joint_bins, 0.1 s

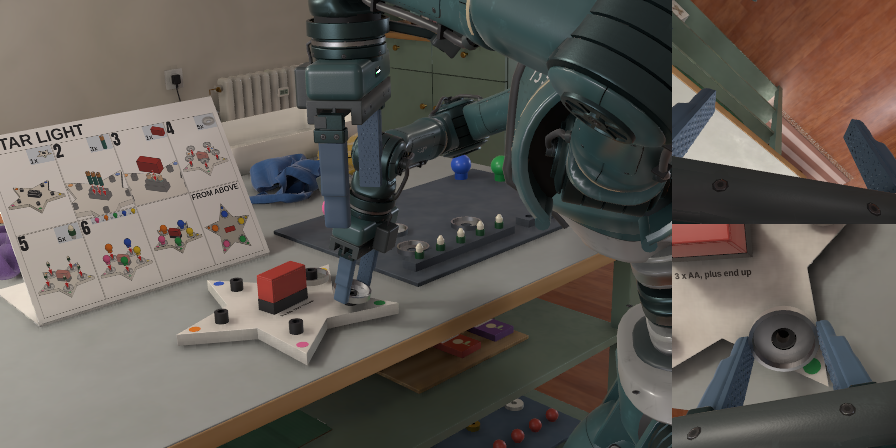R joints 62 38 -77 122 -126 98 95, 394 -124 48, 24 -6 -97, -27 -96 0, 54. L joints 10 114 23 127 -50 100 -137, 268 318 329, 0 0 -100, 0 100 0, 110. Torso joints 414. Base. Camera 71 1070 562, 26 -91 -32, -96 -26 -5

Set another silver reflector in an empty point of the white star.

128 128 128 127 128 128 127 103 128 128 128 128 128 128 128 255 128 128 128 128
